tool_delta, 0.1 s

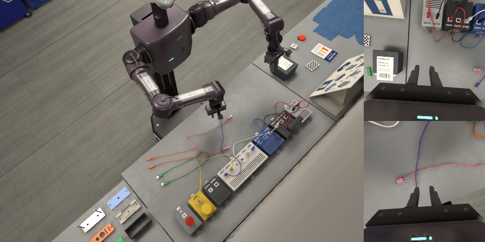R 63 1339 724, 1 100 4, -95 2 -32, 26. L 418 1225 957, 17 97 -19, -75 0 -67, 26. Base. Camera 1438, -9 88 46, 99 10 0

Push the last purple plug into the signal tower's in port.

R462479520501476508500 L500500500
